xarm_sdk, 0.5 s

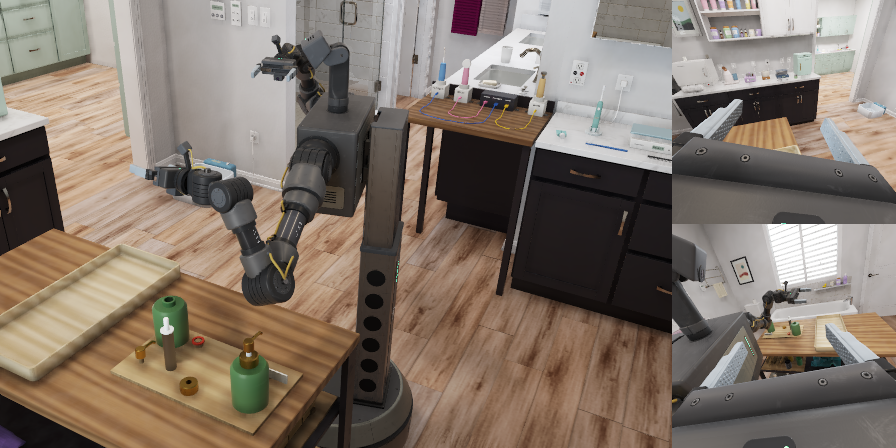R 312 -179 484, 0 100 -7, 100 0 0, 110. L 448 431 387, 89 -46 -7, -45 -84 -30, 110. Base. Camera -302 1856 1078, 16 -87 -48, -98 -20 4
right.set_servo_cartesian([311.9, -178.8, 483.7, 178.9, -86.0, 91.2])
right.set_gripper_position(850)
left.set_servo_cartesian([447.7, 431.1, 387.4, -103.2, -72.2, -104.6])
left.set_gripper_position(850)
base.move(0.0, 0.0, 0.0)

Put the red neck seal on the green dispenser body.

right.set_servo_cartesian([312.2, -177.2, 483.8, 179.0, -86.0, 91.1])
left.set_servo_cartesian([447.2, 432.5, 387.2, -103.2, -72.2, -104.6])
base.move(9.9, 0.6, 6.8)
